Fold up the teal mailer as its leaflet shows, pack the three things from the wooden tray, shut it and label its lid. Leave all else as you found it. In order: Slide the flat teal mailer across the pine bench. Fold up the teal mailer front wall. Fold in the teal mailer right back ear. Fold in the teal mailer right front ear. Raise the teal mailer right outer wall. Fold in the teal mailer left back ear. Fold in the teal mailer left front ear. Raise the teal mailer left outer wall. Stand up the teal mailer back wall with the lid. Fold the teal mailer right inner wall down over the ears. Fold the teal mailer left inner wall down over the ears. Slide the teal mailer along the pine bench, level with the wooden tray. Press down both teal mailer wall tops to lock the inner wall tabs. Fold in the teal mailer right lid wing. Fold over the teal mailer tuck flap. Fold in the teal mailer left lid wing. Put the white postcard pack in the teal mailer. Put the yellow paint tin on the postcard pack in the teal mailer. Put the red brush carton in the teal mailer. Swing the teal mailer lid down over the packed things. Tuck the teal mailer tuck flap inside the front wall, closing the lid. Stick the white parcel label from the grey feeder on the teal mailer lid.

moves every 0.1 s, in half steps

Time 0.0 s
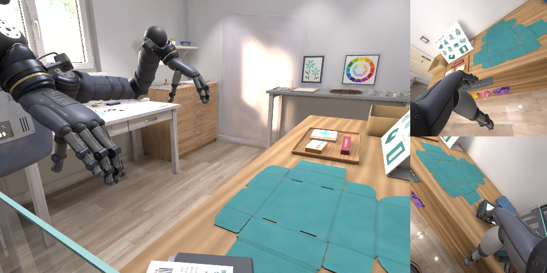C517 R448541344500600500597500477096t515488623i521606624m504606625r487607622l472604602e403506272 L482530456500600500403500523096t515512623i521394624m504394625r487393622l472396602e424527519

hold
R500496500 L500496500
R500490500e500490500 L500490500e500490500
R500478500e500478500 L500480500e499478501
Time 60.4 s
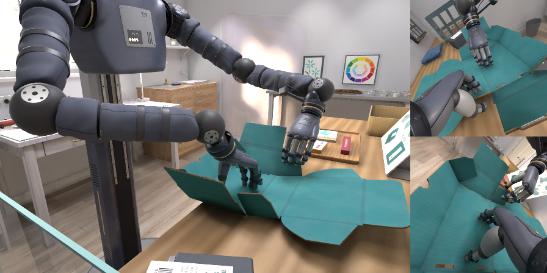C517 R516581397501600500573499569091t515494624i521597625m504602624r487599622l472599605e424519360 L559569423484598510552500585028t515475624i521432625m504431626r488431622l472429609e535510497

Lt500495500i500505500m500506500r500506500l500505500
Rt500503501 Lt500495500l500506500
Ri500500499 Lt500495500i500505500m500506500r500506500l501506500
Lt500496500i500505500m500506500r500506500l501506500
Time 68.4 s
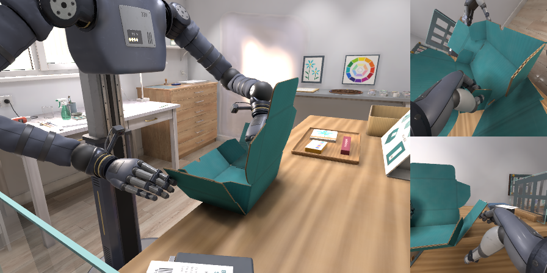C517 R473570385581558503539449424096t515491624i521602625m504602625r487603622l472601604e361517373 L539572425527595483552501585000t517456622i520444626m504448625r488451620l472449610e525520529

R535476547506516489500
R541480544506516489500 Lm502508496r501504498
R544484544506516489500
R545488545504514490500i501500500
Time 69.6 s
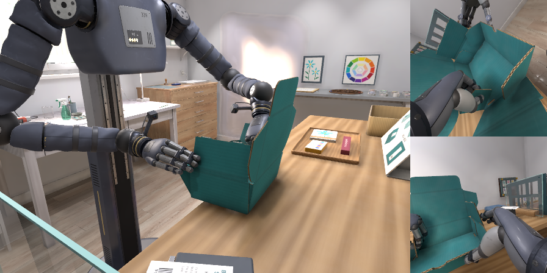C517 R488563401587548490518449416096t514491624i521603625m504602625r487603622l472601604e372535394 L539572425527595483552501585000t516456622i520444626m503448624r489452620l472449610e525521529

R508500500t502501500 L500518506
R517500497 L497524506
R523498497501500499500t502501500 L497528506
R525498500t502502500i502502499 L497530506
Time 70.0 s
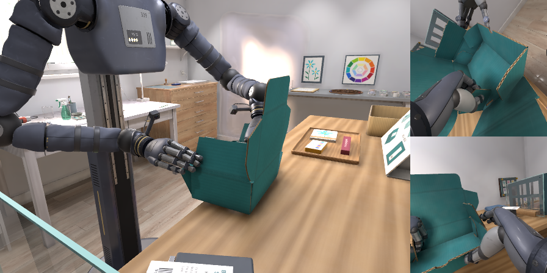C517 R490562400588547489517449415095t515491623i520600626m504602625r487603622l472601604e373536394 L538574426527595483552501585000t517456622i519444626m503449624r489453620l472449610e524521530

R534496500500508506500t502503500 L499528507r500501500
R542494500499516513500t502504501i502503498 Lt504469481i500523489m502509496r499500500
R542494503494512520500i502504498
R537496503493500524500i502504498e531512509
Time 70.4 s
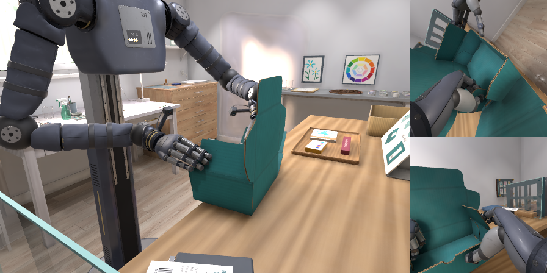C517 R496561400582553481514449415094t514494624i521602625m504602625r487603622l472601604e380540401 L538574426527595482552501585000t518456622i520444626m504449624r488452620l472449610e524521530

R530496504491490525500i503504498
R525498503491482528500i503504498
R524500501491480528500i503504498
R524502504491480528500t504501500i502503498
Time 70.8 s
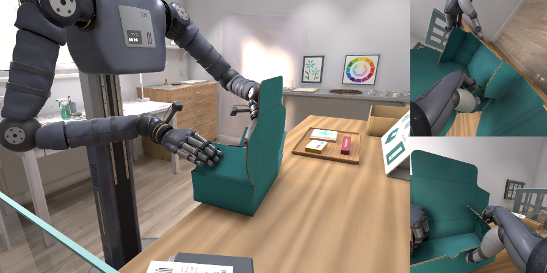C517 R500561400572568485532448421096t514494624i522605624m504603625r487603622l472601604e383541397 L538574426527595482552501585000t518456622i521444626m505449624r488452620l472449610e524521530

R523506506494480528500t505502500i502503498
R523508506496482530500i501503498
R523510503497486531500i501503498
R523512503501488533500t504501501i500503498
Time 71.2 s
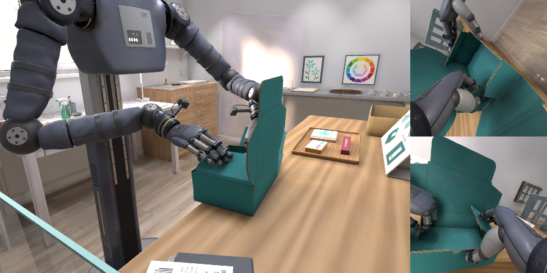C517 R503562402558581490551454427095t515494624i522605624m504604625r487603622l472601604e389541393 L538574426527595482552501585000t518456622i521444626m505448624r488452620l472449610e524521530

R523516506503492534500i500504498m501498501
R521518507503494534500i499500500e552504490
R516516504503494525500i499498500
Rm501496501r500499500
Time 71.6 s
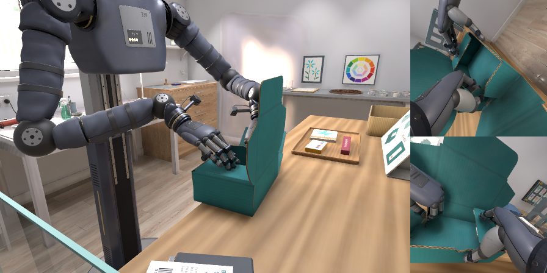C517 R506564403539592493563468430096t517492624i522603625m504604625r487604622l472601604e398541391 L538574426527595482552501585000t518456622i521444626m505448624r488452620l472449610e524521530

Rt502503500i499500500
Rt501503500r500498500
Ri500503499m500497501
R503510494499492507500t500501500i500502499r500499500l500502499
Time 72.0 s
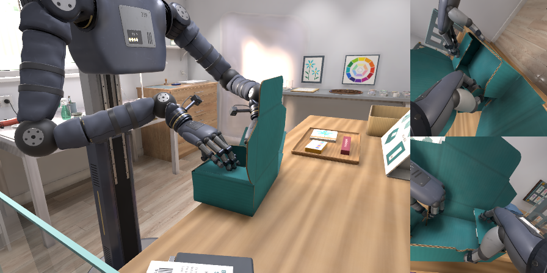C517 R506564403538592493564468430095t517493624i521602625m505604625r487604621l472601604e399541391 L538574426527595482552501585000t518456622i521444626m505448624r488452620l472449610e524521530

R501512487492480511500
R501514479487472516500t499501500m499498500
R500514475487470516500t498501500
R499514476487470516500m499501500r500501500
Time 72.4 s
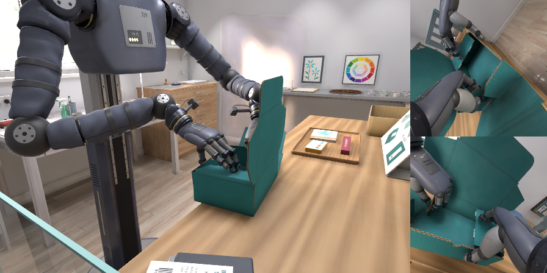C517 R506566401531595492578469446092t518493623i521599626m504601626r487604621l472603603e399538382 L538574426527595482552501585000t518456622i521444626m505448624r488452620l472449610e524521530

R499514476486470517500t498501500
R499514476484470516500t497501500m499502500
R499514476486470514500
R496512479489472517500
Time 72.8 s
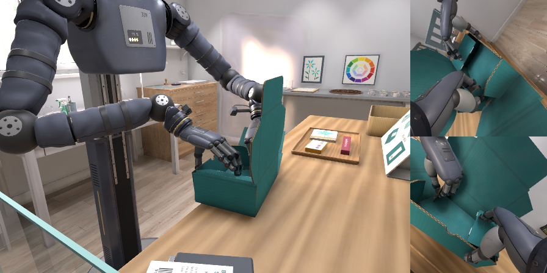C517 R505568397524596487591473468093t516493623i521599626m504603625r487605621l472603603e400532372 L538574426527595482552501585000t518456622i521444626m505448624r488452620l472449610e524521530

R494508480490470518500m500501500
R493504484490470518500t498501500e511462449
R492502483490470518500
R490502484491468520500t498501500r500499500
